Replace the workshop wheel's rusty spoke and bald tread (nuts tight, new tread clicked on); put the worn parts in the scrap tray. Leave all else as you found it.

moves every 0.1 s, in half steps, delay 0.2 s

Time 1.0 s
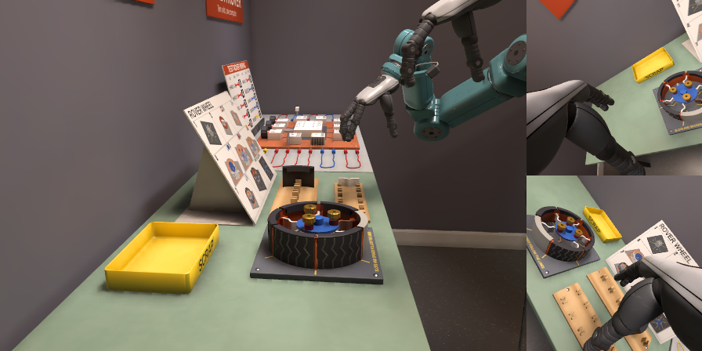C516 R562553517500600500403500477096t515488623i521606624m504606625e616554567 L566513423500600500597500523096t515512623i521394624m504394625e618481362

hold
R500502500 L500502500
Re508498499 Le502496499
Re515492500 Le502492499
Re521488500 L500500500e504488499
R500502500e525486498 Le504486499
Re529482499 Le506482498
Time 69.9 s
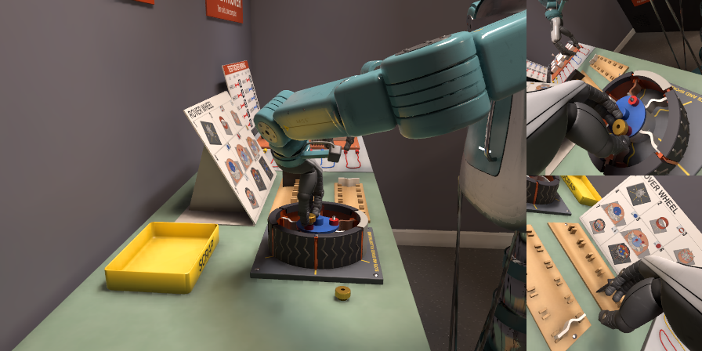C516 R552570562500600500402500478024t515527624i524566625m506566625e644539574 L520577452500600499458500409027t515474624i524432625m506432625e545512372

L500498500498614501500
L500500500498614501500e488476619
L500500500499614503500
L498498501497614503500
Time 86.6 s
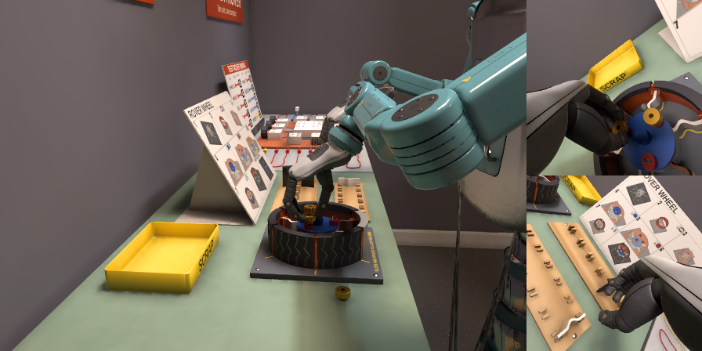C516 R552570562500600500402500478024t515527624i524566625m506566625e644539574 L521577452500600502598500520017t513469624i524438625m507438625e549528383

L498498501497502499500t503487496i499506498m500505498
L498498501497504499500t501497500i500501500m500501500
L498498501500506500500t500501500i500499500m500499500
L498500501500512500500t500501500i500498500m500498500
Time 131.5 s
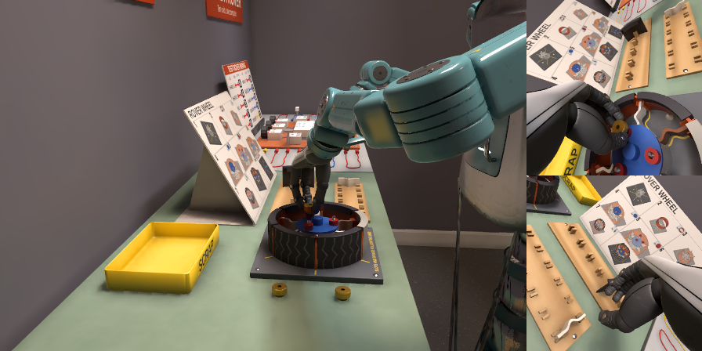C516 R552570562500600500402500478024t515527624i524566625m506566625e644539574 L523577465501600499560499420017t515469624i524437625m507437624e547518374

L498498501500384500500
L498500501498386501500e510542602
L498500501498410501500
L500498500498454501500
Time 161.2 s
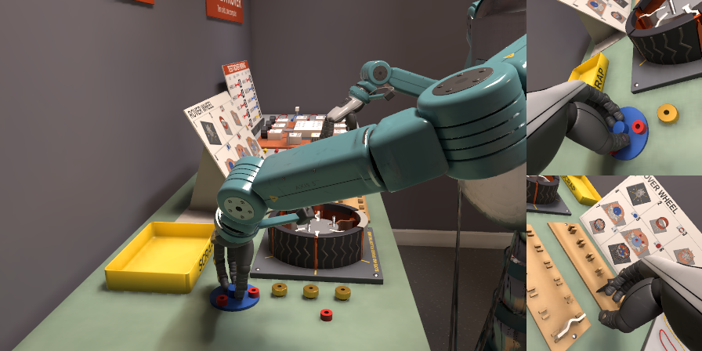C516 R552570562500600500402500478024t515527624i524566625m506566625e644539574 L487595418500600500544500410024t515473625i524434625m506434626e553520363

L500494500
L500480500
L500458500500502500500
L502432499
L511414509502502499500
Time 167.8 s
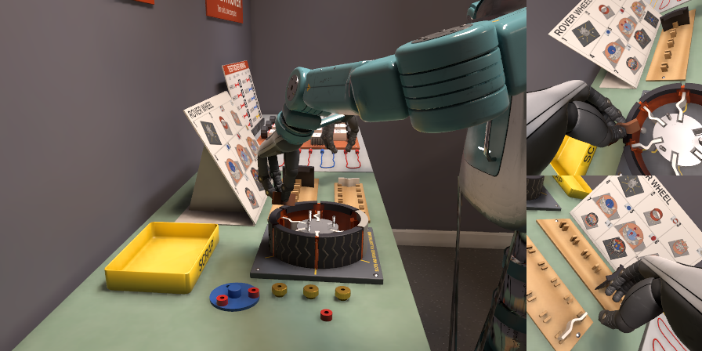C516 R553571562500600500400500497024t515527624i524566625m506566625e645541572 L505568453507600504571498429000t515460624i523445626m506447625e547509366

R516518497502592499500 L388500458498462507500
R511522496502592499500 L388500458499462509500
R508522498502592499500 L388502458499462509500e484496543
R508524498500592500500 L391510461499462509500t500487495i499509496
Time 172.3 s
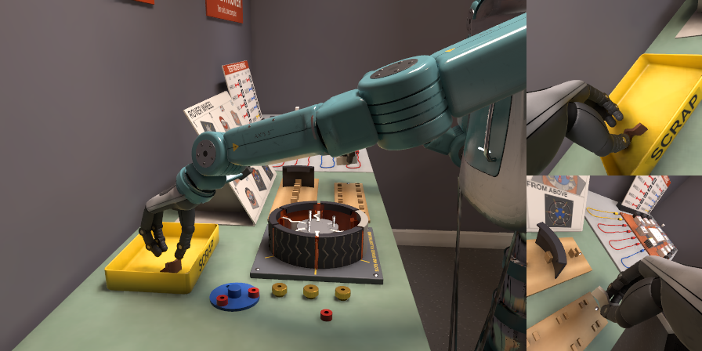C516 R556574559502600501468500595007t516535623i523557625m506557625e626564534 L458585435492600503590508458023t515472624i523434625m506435625e543517388

R466490400497406497500i499493498 L601490436494556494500
R469498397494406496500 L600502439496556493500
R473500395494404496500 L583520450498550492500
R475500395494404496500 L559530467500540494500
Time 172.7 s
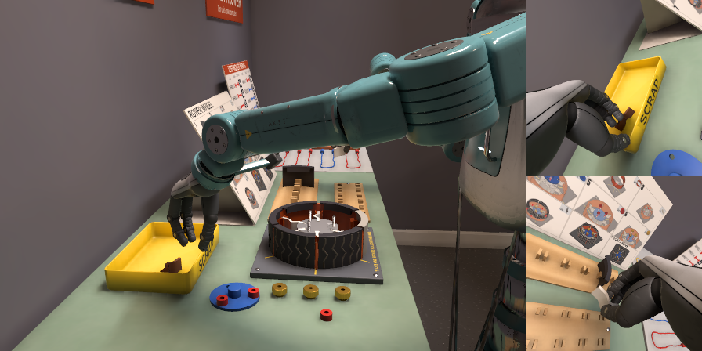C516 R550566542504600503415502552006t516536624i523556625m507556625e625562542 L474578426496600501572504431023t515472624i523434625m506435625e548513367

R477502394494406496500 L532536481501524496500
R478502393492406494500 L512532492499510496500
R480500393492404494500 L502520499
R480500393492404494500 L500508500
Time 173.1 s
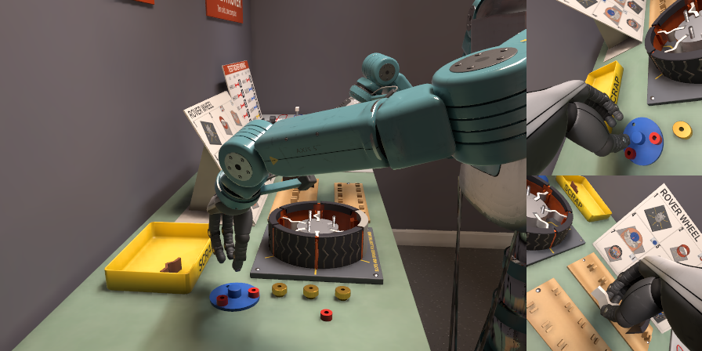C516 R545566520506600504401506485005t516535624i523556625m507556625e618560545 L487583418499600500550501413023t515472624i523434625m506435625e554516358

R480500393492406494500
R482500392489406493500e412478461
R482500390489406493500e406472450
R482500390489404493500e398454463
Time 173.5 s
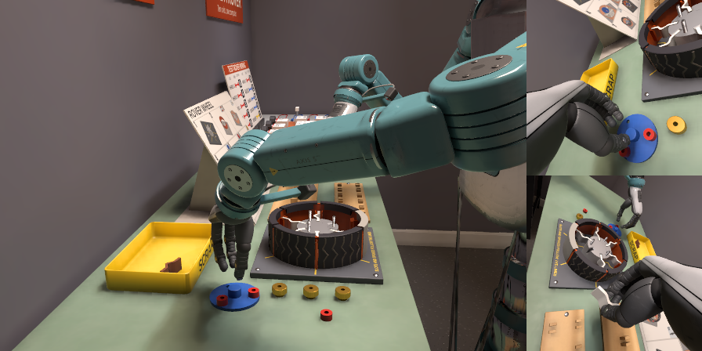C516 R541567498508600505434509425005t516535624i523556625m507556625e602556545 L487586418500600500549500413023t515472624i523434625m506435625e554517359

R482502392489404493500e388430473
R483508401491410492500e393418467
R484524425492428494500e419430463
R489534453492450496500e447452467 L500500500
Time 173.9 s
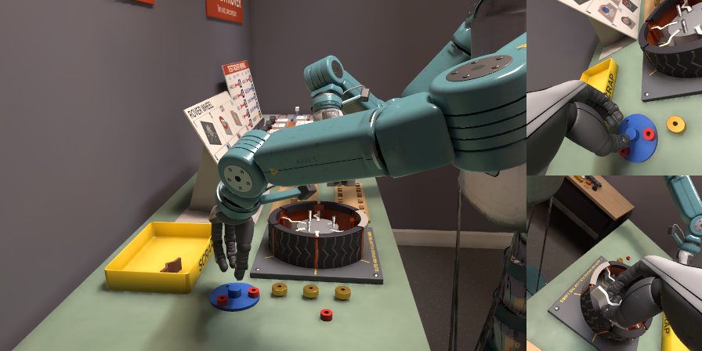C516 R538567473510599505507504400005t516535624i523556625m507556625e576542535 L487586418500600500549500413023t515472624i523434625m506435625e554517359

R495524477495474497500e475476481
R498508492
hold
Rt500509497i500497498m499496498
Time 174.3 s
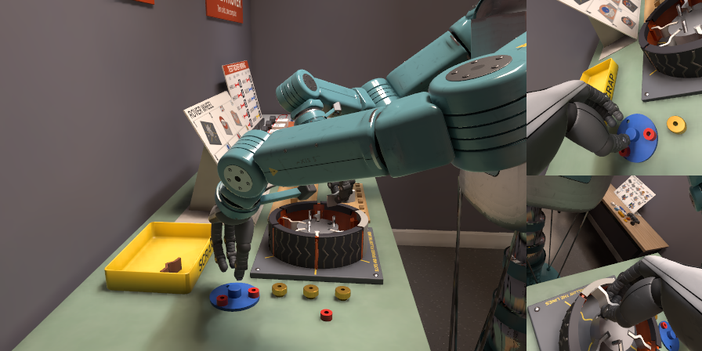C516 R536572464512599504538500407005t516535624i523556625m507556625e569536530 L487586418500600500549500413023t515472624i523434625m506435625e554517359

hold
R497504499498494501500
R496510499495486497500
R496516499494486496500
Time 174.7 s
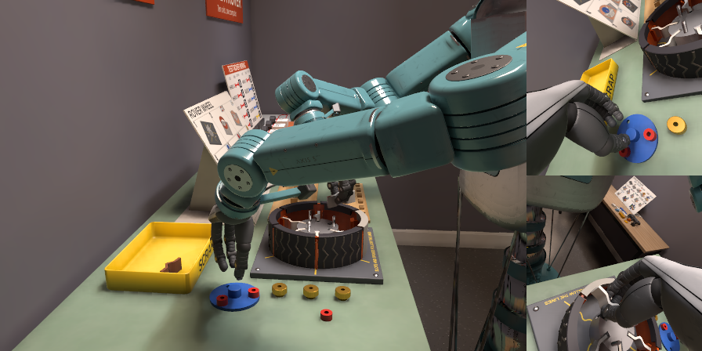C516 R536572464512599504538499408006t515536624i523556625m506557625e569536530 L487586418500600500549500413023t515472624i523434625m506435625e554517359

R497518499
R500518500
R503516501
R503514501
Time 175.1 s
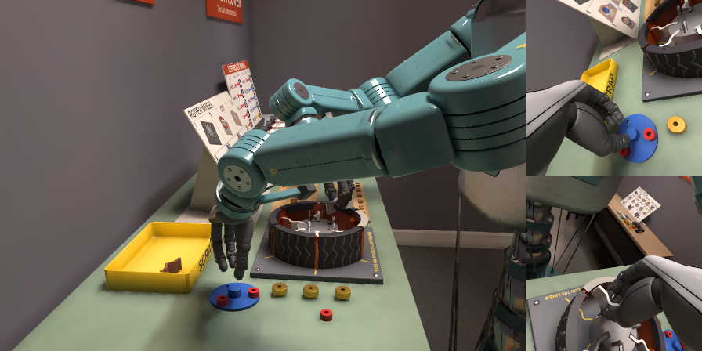C516 R535576464513599502545496411006t515536624i523556625m506557625e568536528 L487586418500600500549500413023t515472624i523434625m506435625e554517359

R505512503
R505510503
R504510501
R503510501
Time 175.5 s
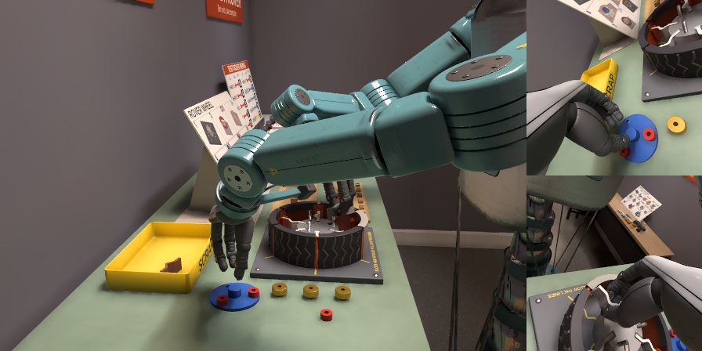C516 R536578464513599502545496411006t515536624i523556625m506557625e569537528 L487586418500600500549500413023t515472624i523434625m506435625e554517359

R501510504
R501508502
R501506497
Ri500499500
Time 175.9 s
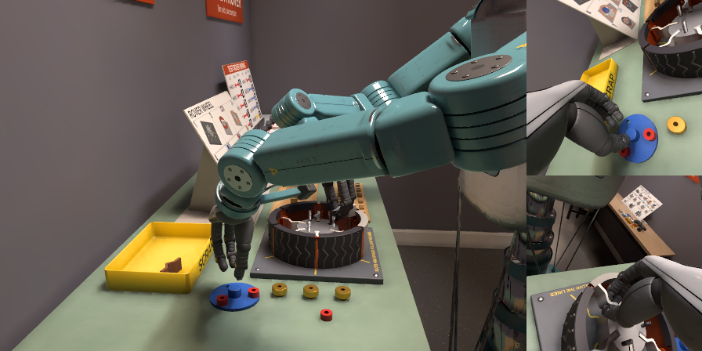C516 R536580464513599502545496411004t514537623i523554624m506556625e570538528 L487586418500600500549500413023t515472624i523434625m506435625e554517359

R500504500t502508498m500495498
R500506500t502510497i500498500m500494498
R501508497t502511496i499497499
R501510497t502512496m499493497
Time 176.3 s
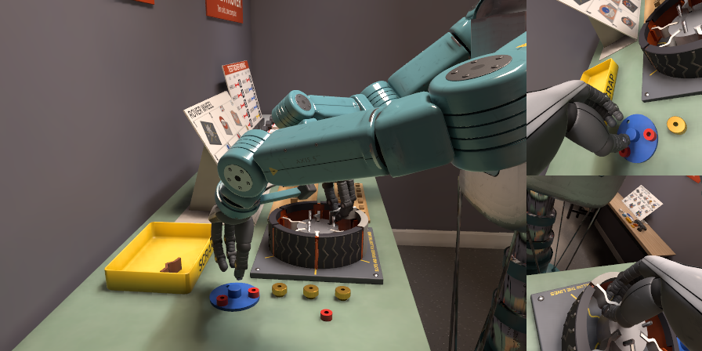C516 R536581464513599502545496411004t515537623i523554624m506556624e570538528 L487586418500600500549500413023t515472624i523434625m506435625e554517359

R502514499i500497499m499493497
R503516501499500503500
R504518501497500505500
R505520503497500509500
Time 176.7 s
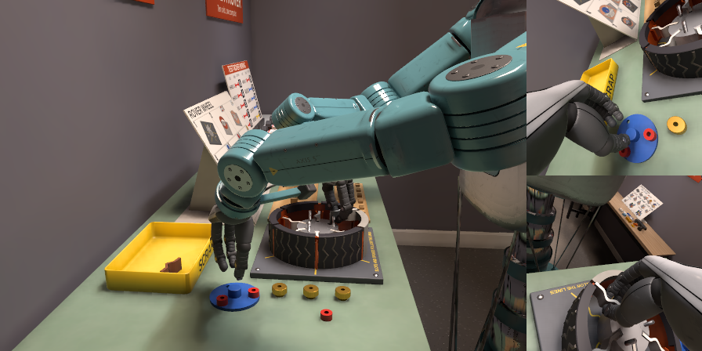C516 R536582464513599502545496411001t514538623i523553624m506555624e570538528 L487586418500600500549500413023t515472624i523434625m506435625e554517359

R506524504496500514500
R506526504497500511500t503512496i499499500m500496500
R506528504498500507500i499497499m500496500
R506528504501500504500
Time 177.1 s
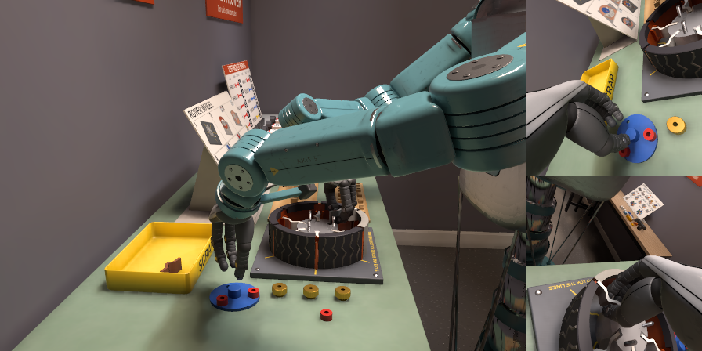C516 R537583464504600498545496411000t513537623i524552624m506553622e572540530 L487586418500600500549500413023t515472624i523434625m506435625e554517359

hold
hold
R502520508
R502516508
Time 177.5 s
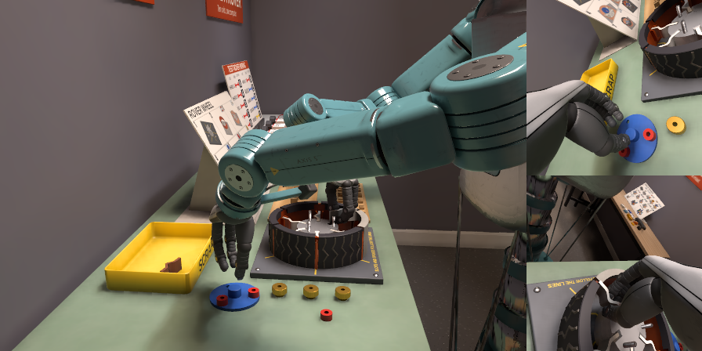C516 R537584463501600496546496411000t513536623i523550623m506552621e574542532 L487586418500600500549500413023t515472624i523434625m506435625e554517359

R502512506
R501506504
R499502503
R496498501
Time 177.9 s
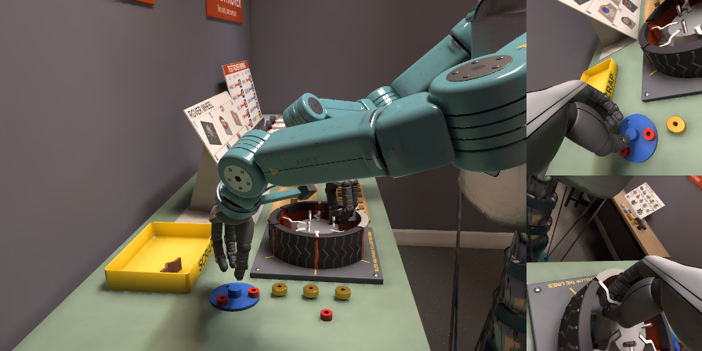C516 R537583464501600496546496411000t513536623i523551623m506552622e574541532 L487586418500600500549500413023t515472624i523434625m506435625e554517359

R496494501
R497488499t502513496i499497499m500495498
R499480498t501508498i499499500m500495498
R499476498
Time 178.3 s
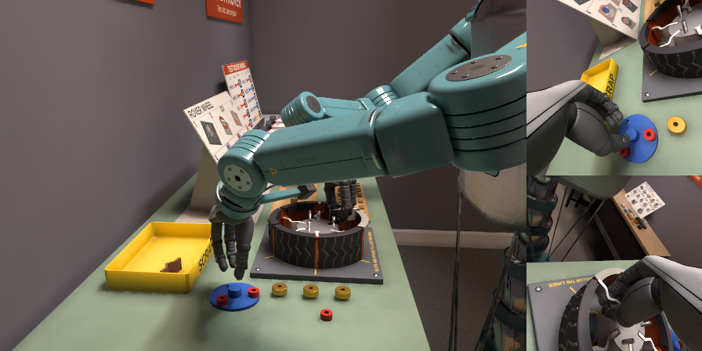C516 R536583464502600498546497411000t514537623i523552624m506554624e573541532 L487586418500600500549500413023t515472624i523434625m506435625e554517359

R498472501
R498466501i500498499m499494497
R500460500
R500460500
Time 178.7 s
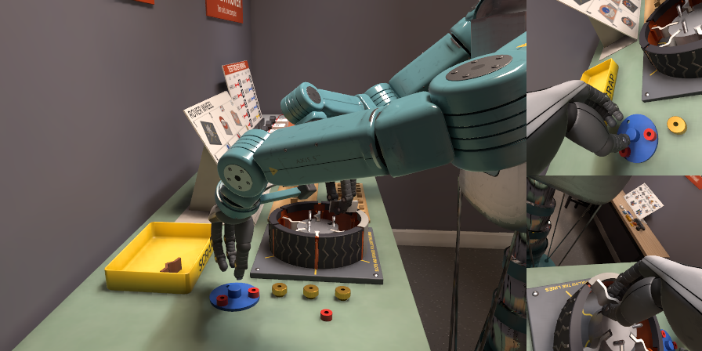C516 R536577464502600498546497411000t514537624i522552624m507553624e572539532 L487586418500600500549500413023t515472624i523434625m506435625e554517359

R500474500
R500490500
hold
hold
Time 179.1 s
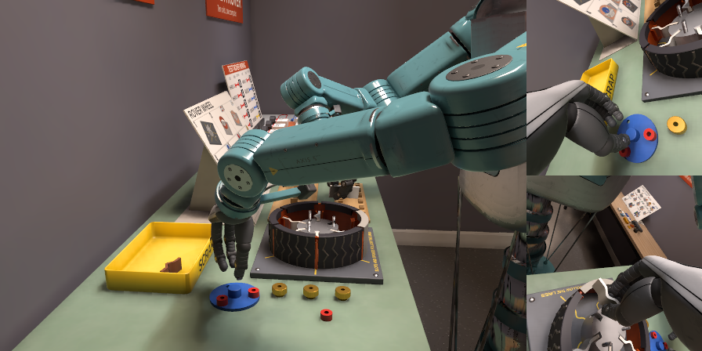C516 R536570464502600498546497411000t515537624i523552624m506552624e570537532 L487586418500600500549500413023t515472624i523434625m506435625e554517359

R489492504500508500500
R471484507498520501500t499508498
R438488516497540499500
R407496526497558499500
R386498530497570499500t499509497i500497499m499494497
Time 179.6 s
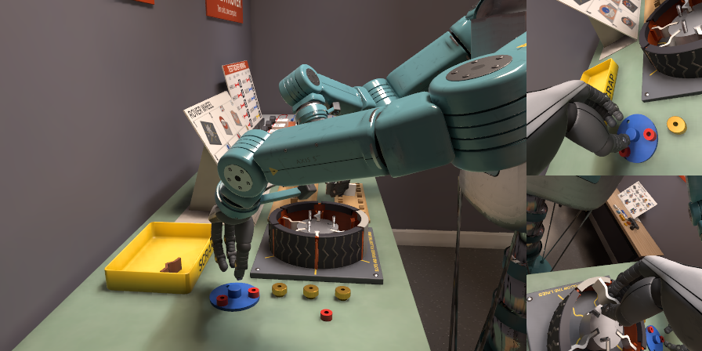C516 R533569464501600497540497408000t515537624i523552624m506552624e570537533 L487586418500600500549500413023t515472624i523434625m506435625e554517359

R378500533497576497500t500510496i499496499
R376500531497578497500t500512496i499495499m499493497
R376506531497580497500i499495498m500493496
R390532529497580499500t500512496m500492496
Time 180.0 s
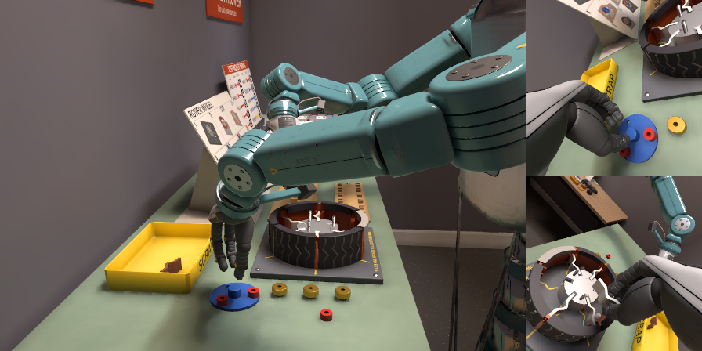C516 R511568470502600494493495400000t514538624i523552624m506552624e568534533 L487586418500600500549500413023t515472624i523434625m506435625e554517359

R409562525499580498500t500513496i499495498
R446592515499578496500
R478606505497572497500
R498594501497554499500
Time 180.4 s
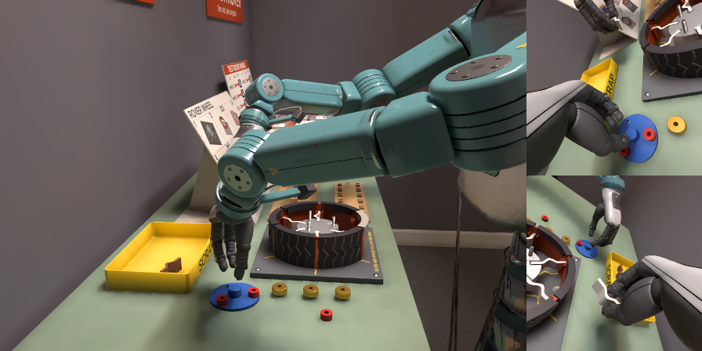C516 R488575476502600492440495420000t514537624i523551624m507552623e565531528 L487586418500600500549500413023t515472624i523434625m506435625e554517359

R501568497500536500500
R501546497500520500500
R502534499
R500516500t499508497i500498499m499494497
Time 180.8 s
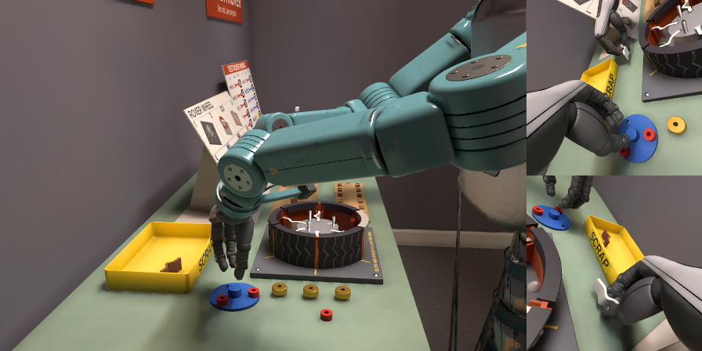C516 R485593477501599490413496450000t514538624i523551624m507552624e570539524 L487586418500600500549500413023t515472624i523434625m506435625e554517359

hold
Rt499510497i499497499m499493497
Rt499512496i499496499m499493496
Rt499513495m499492495
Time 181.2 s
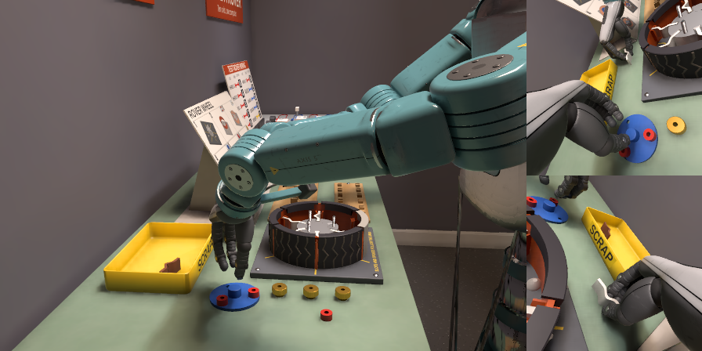C516 R485596477500599489412495453000t514537624i524552624m507552624e571540523 L487586418500600500549500413023t515472624i523434625m506435625e554517359

Rt500507498i500498499m499496498
Rt500499500i500500499m500500501
Ri500501500m500501500
Rt500498500i500502500m500502500
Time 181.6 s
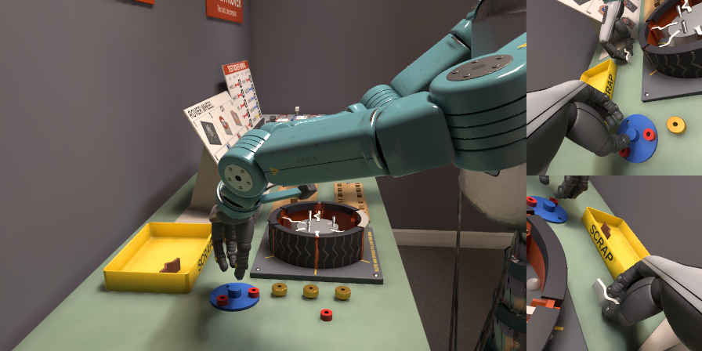C516 R485596477500599489412495453000t514537624i524551625m506551623e571540523 L487586418500600500549500413023t515472624i523434625m506435625e554517359

Rt500497500i500503500m500502499
R502508499t500496500i500503500m500503500
Rt500489500i500510500m500512500
Rt500485501i500511501m500516501
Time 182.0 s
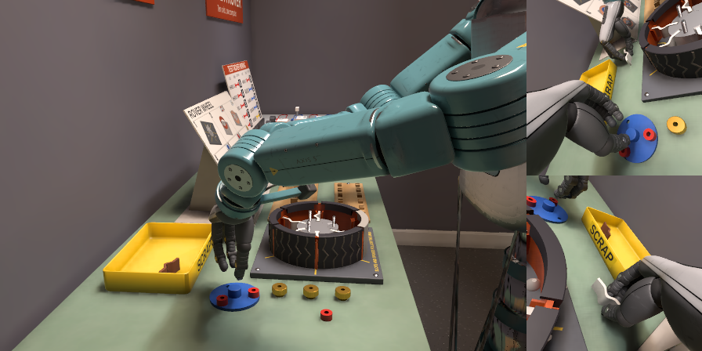C516 R485596477500599489412495453003t514536624i524554624m506554624e571540523 L487586418500600500549500413023t515472624i523434625m506435625e554517359

Rt501484501i500510501m500515501
Rt501486502
Rt501489501
Rt500491501m500501501
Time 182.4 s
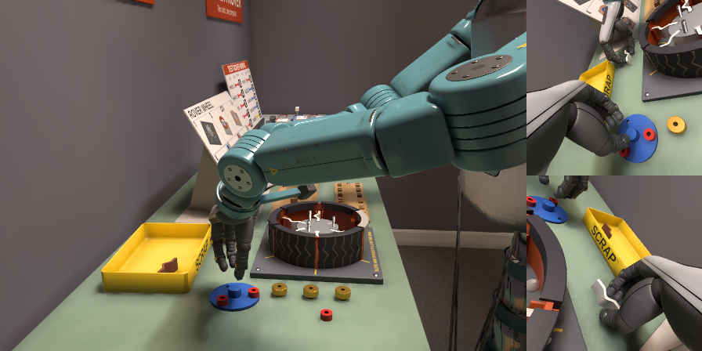C516 R485596476500599489412495453024t515528623i524565625m506568625e571539522 L487586418500600500549500413023t515472624i523434625m506435625e554517359

Rm500500501
Rm500499501
Rt500495501
Rt500500501i500499500m500499500
R503500503t500507499i500496499m500496498
R503488503t501513497i499494498m500493497
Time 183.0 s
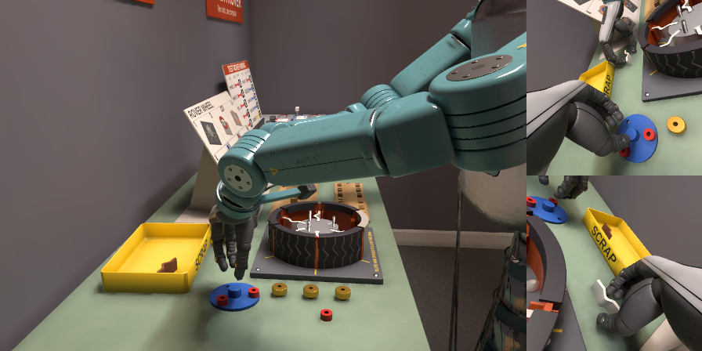C516 R485596476500599489412495453032t515522624i524567625m506571626e571539522 L487586418500600500549500413023t515472624i523434625m506435625e554517359

R502476499502508499500t501515497i499494498m500492497
R504470492506520500500
R505472490508528499500t499493503i501506502m500503502e503504497
R505474490510532499500i501507502e499500492
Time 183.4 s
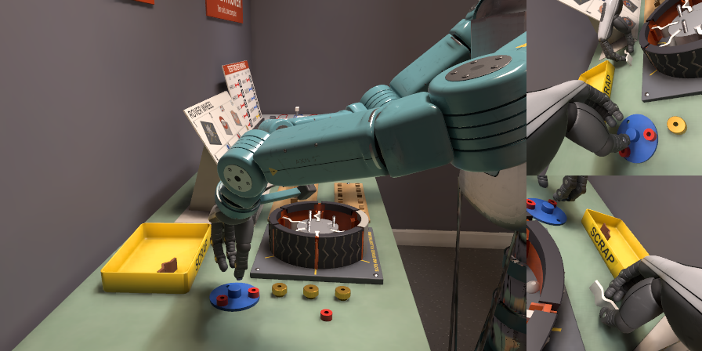C516 R485594477500600490411496455015t516533622i523561624m506565623e571540524 L487586418500600500549500413023t515472624i523434625m506435625e554517359

R503474491510532499500m500504502
R503474489510532499500
R504480492508526498500
hold
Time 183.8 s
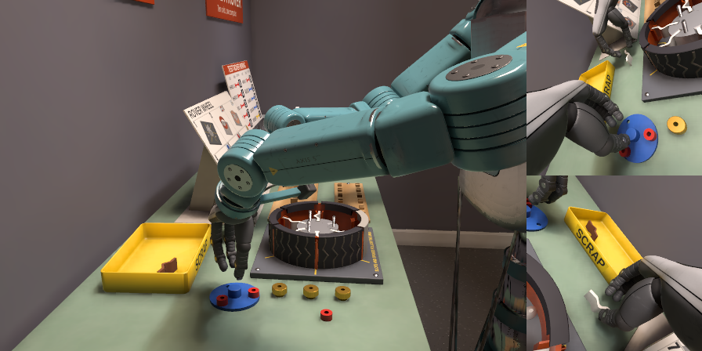C516 R486588475499600497403499475025t515528624i524567625m507567625e571540522 L487586418500600500549500413023t515472624i523434625m506435625e554517359

hold
hold
hold
R499514498500502500500t500501500i500499500m500499500
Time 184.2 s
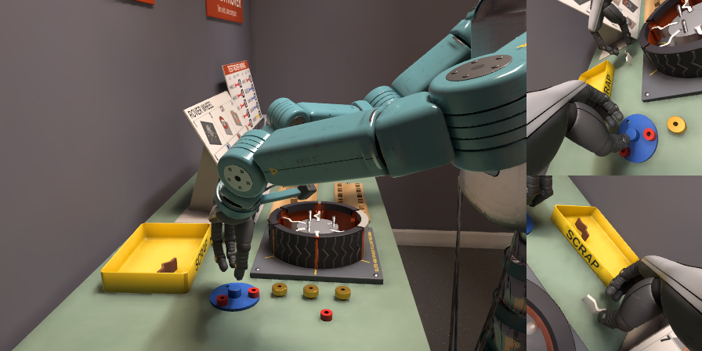C516 R487585474500600500401500487026t515526625i524567625m507567625e571540519 L487586418500600500549500413023t515472624i523434625m506435625e554517359

R499528498e501502497
R499534498500502500500e498500501
R500530500e499498503
R500528500e501498497
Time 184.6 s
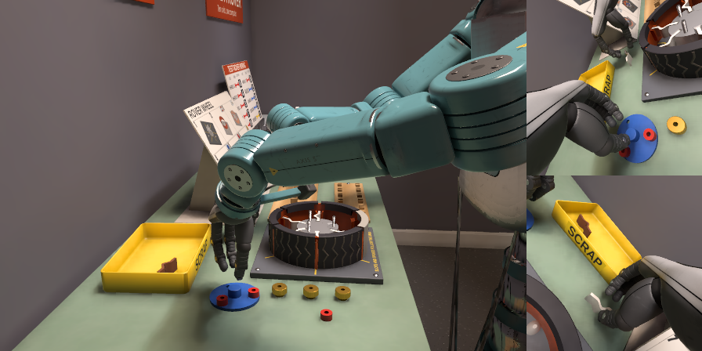C516 R487589474500600500401500488025t515527625i524566625m506567625e571540518 L487586418500600500549500413023t515472624i523434625m506435625e554517359

R500524500
R499514498
hold
hold
